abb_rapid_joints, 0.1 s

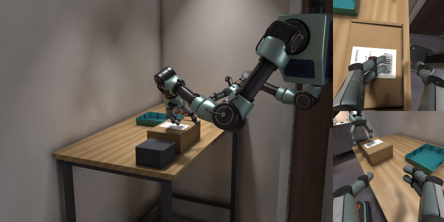R joints 12 8 95 69 -81 26, 538 -77 132, 27 87 -41, 95 -31 -5, 66, tips 0 -42 145, 12 40 146, -12 41 147. L joints 18 24 98 56 -106 31, 504 245 112, 7 -50 -86, -97 -25 7, 66, tips 0 70 145, 12 -13 145, -12 -12 144. Torso joints 723. Base. Camera -479 1471 537, 64 -73 -24, -76 -65 -1
T_ROB_R: MoveAbsJ [11.6,7.8,95.0,69.4,-81.5,25.6], vmax, fine, tool0;
T_ROB_R: g_MoveTo 65.8;
T_ROB_R: Set_thumb [0.0,-42.4,145.0];
T_ROB_R: Set_index [11.5,40.3,146.2];
T_ROB_R: Set_middle [-11.5,40.7,146.8];
T_ROB_L: MoveAbsJ [18.2,23.8,98.2,56.0,-106.4,30.6], vmax, fine, tool0;
T_ROB_L: g_MoveTo 65.7;
T_ROB_L: Set_thumb [0.0,70.5,145.0];
T_ROB_L: Set_index [11.5,-13.0,144.6];
T_ROB_L: Set_middle [-11.5,-11.7,143.7];
Set_torso [723.2];
Set_base [0.0,0.0,0.0];

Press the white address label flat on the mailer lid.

T_ROB_R: g_MoveTo 65.6;
T_ROB_R: Set_thumb [0.0,-42.9,144.9];
T_ROB_R: Set_middle [-11.5,40.6,146.9];
T_ROB_L: MoveAbsJ [27.4,17.5,87.0,48.7,-107.7,26.3], vmax, fine, tool0;
T_ROB_L: Set_thumb [0.0,70.1,144.8];
T_ROB_L: Set_index [11.5,-12.6,144.6];
T_ROB_L: Set_middle [-11.5,-12.1,143.9];
Set_base [-0.1,0.0,0.0];
